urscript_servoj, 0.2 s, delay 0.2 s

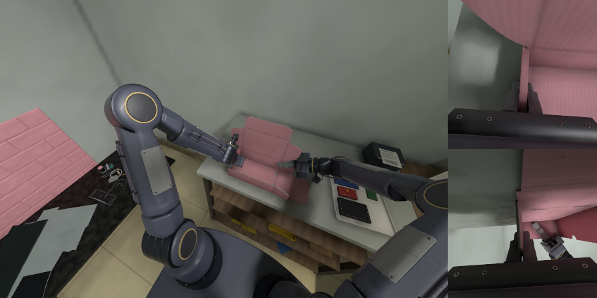R joints 10 50 10 86 46 59 56, 531 -24 51, -2 91 -42, -100 -2 -1, 3. L joints 9 26 18 125 -100 28 90, 482 181 21, 56 1 -83, -2 -100 -2, 11. Torso joints 387. Base. Camera 40 34 620, 60 29 -74, 43 -90 0
servoj([0.1686, 0.8797, 0.1697, 1.4935, 0.7945, 1.0224, 0.9775]) # right
rq_move(249) # right
servoj([0.1540, 0.4546, 0.3218, 2.1795, -1.7491, 0.4943, 1.5772]) # left
rq_move(231) # left
set_torso([0.387])
set_base([0.000, 0.000, 0.0000])

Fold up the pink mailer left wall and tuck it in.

servoj([0.1648, 0.8801, 0.1672, 1.4823, 0.7844, 1.0340, 0.9802]) # right
rq_move(255) # right
servoj([0.1761, 0.4959, 0.3201, 2.1921, -1.8829, 0.5030, 1.7155]) # left
rq_move(234) # left
set_torso([0.386])
set_base([0.000, 0.000, -0.0001])
